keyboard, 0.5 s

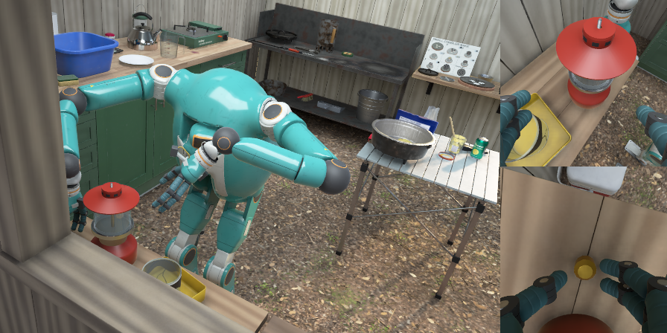R -434 873 1049, -1 100 1, 21 -1 98, 34, tips 0 -26 145, 12 25 146, -12 25 147. L -157 657 993, -67 74 -7, -10 0 100, 113, tips 0 66 146, 12 -64 147, -12 -64 147. Base. Camera 912, 6 48 88, 99 -13 0

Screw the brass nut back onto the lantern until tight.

R> d1 f19 x3 thumb 0 0 1 index 0 -1 0 middle 0 1 0 L> x1
